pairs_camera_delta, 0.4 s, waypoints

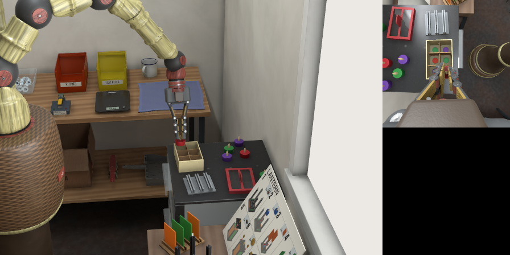R -41 25 2312, 7 99 12, -99 9 -15, 9. Camera 1255, 0 -87 -49

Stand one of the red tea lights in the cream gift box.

position x=+1 y=+7 z=+2 rotation rx=+0.0 ry=+0.8 rz=+0.6 grip=+1
